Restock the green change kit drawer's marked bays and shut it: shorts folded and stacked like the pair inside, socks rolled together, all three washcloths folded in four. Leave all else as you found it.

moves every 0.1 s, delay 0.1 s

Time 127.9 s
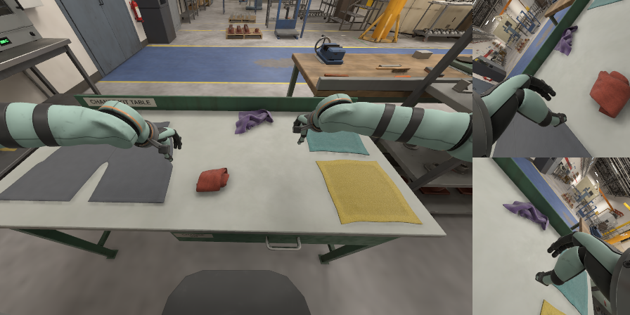C549 R557597357500600509502491600043t512511604i518568605m503568605e612543280 L451592334500600500480500402039t513487605i518435605m503435605e383527277 E500542

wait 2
R495496496499500500500t501503500i500498500 L503498505500498500500t500499500i500501500m500501500
R488494492498500500500t501510499i500494500m500497500 L507498513500495500500t500497500i500503500m500502500
R479491487496500500500t500505500i500495500m500495500 L511499524500491500500t500496500m500501500
R474488484495500500500t500504500i500495500 L513499531500489500500t501485497i499509498m500504499
R477489486495500500500t500502500i500496500m500496500 L511498526500491500500t500496500i500504500m500504500
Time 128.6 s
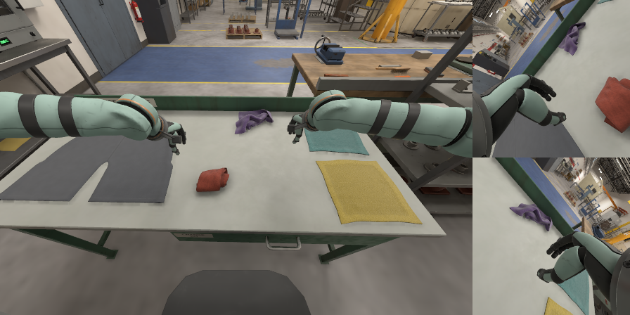C549 R550595353500600504502496600033t513518604i518563605m503564605e610542282 L455593342500600500490500400034t513484605i518438605m503436605e388528282 E500542

R485492490t500502500m500496500 L508498517501494500500t501492498i500506499
R492495494499500500500t501508499i500494499 L504498507501497500500t502482494i500512497m500507498
Rt500500501i500499500m500499500 Lt500501500i500500501m500500501
Rt500507499i500495499m500498500 Lt499508502i500495502m500500501
Rt499497501i500502501m500499501 Li500492502
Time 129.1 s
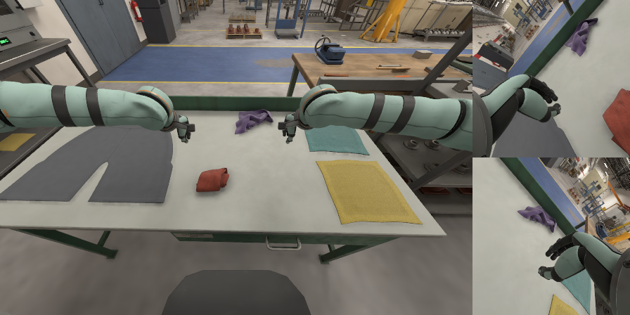C549 R545592349500600501502499600024t513521604i518557605m503560605e607539285 L458592349500600500498500400013t514470602i518447604m503442605e395528288 E500542

R500499499m500499500
hold
R499499499i500501500
hold
hold
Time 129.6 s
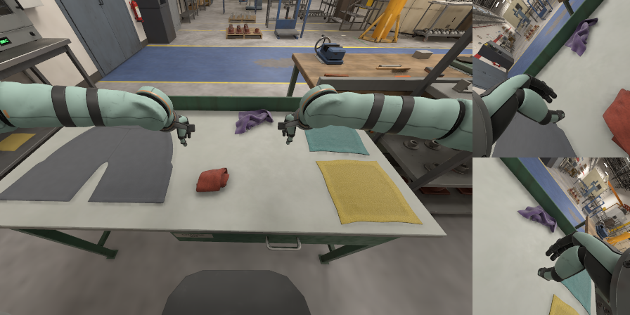C549 R545592349500600501502499600026t512520605i518559605m504559605e607539285 L458592349500600500498500400027t513480604i518441605m503441605e395528288 E500542

hold
B499496500
B498488500
B496480500
B495472500
B493464500
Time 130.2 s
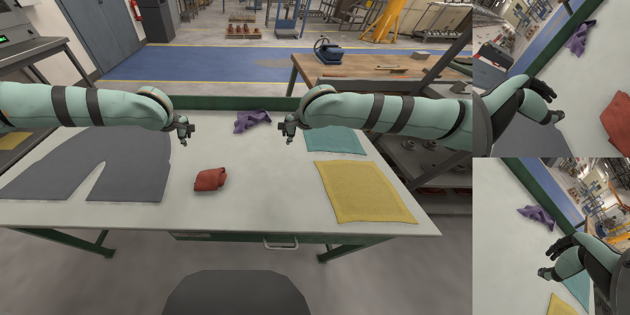C550 R545592349501600500502500600027t512519605i518559605m504559605e609539284 L459593348501600500498500400027t513481604i518441605m503441605e397528288 E500542

B492457500
L502498499 B491451500
B490446500
B489441500
B488437500
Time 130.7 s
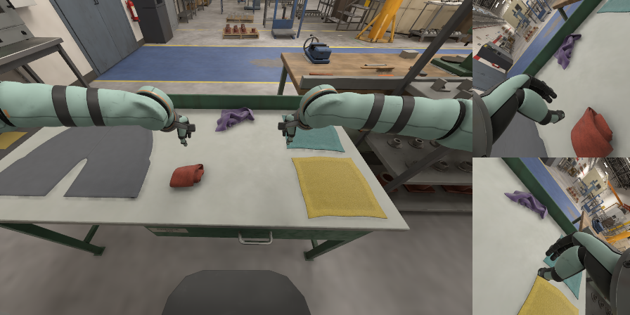C549 R545592349501600501502499600027t512519605i518559605m504559605e607539285 L459592349501600500498500400027t513481604i518441605m503441605e395528288 E500542

B488435500
B488434500
B487433500
B487433500
B488434499
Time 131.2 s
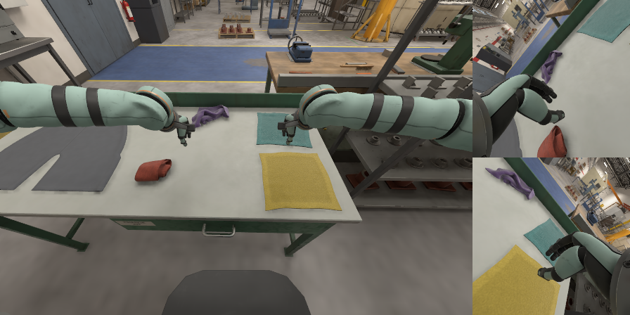C549 R545592349500600501502499600027t512519605i518559605m504559605e607539285 L458592349500600500498500400027t513481604i518441605m503441605e395528288 E500542

B488437499
B489441500
B490445500
B491450500
B492456500
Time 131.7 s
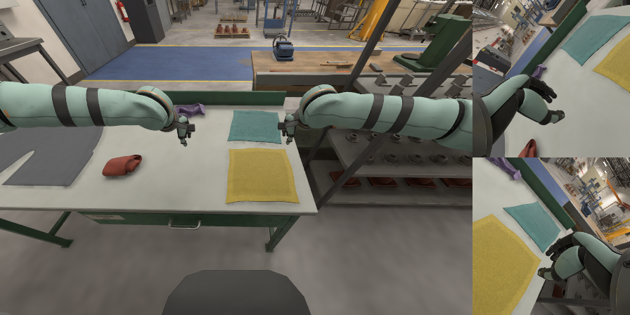C549 R544592349500600501502499600027t512519605i518559605m504559605e606539285 L458592349500600500498500400027t513481604i518441605m503441605e394528289 E500542

B493464500
B494471500
B496479500
B498487500
hold
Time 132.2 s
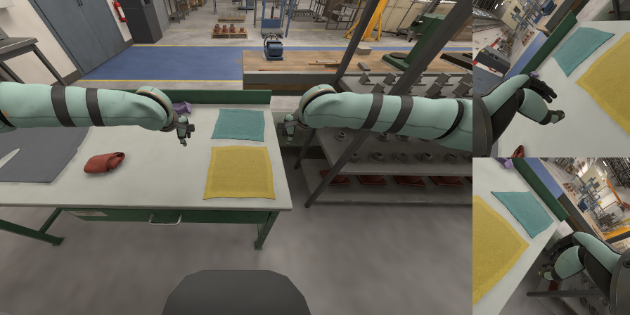C549 R544592350500600501502499600027t512519605i518559605m504559605e605539286 L458592349500600500498500400027t513481604i518441605m503441605e393528289 E500542

hold
hold
hold
hold
hold
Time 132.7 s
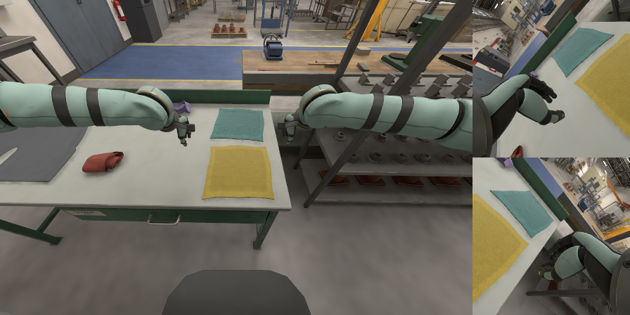C549 R545592349500600501502499600027t512519605i518559605m504559605e607539285 L458593349501600500498500400027t513481604i518441605m503441605e395528288 E500542

hold
hold
hold
R497500502 L502500502
R495503506 L506502506
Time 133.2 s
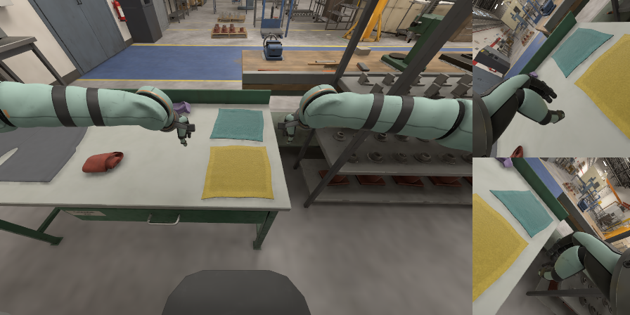C549 R545592349500600501502499600027t512519605i518559605m504559605e607539285 L458592349500600500498500400027t513481604i518441605m503441605e395528288 E500542

R491507512 L511506513
R488510518 L516510520
R485514521 L518513524
R484517522 L519516525
R485519522 L518518523
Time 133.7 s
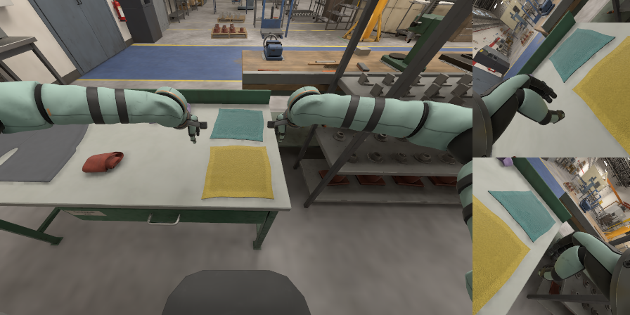C549 R539598358500600500502500600027t512519605i518559605m504559605e599544291 L465597357500600499498499400027t513481604i518441605m503441605e403532295 E500542

R486520520 L518519521
R487520517 L516520519
R489521515 L513521518
R491523514 L511523515
R492523512 L509524513
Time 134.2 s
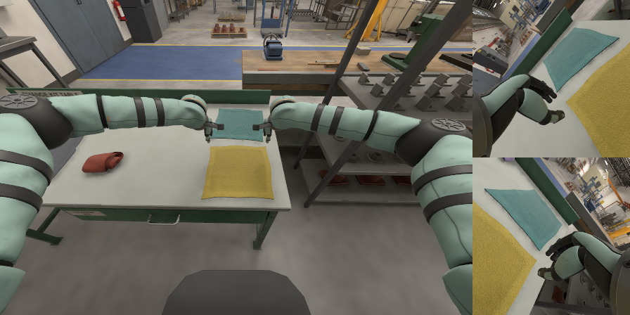C549 R532610369500600500502500600027t512519605i518559605m504559605e588553298 L474609370500600499498499400027t513481604i518441605m503441605e416542303 E500542

R494524509500500500500 L507524511
R497524507 L505525508
R499525505 L502526506e515518503
R499526504 L500526504
R499524502 L500525502
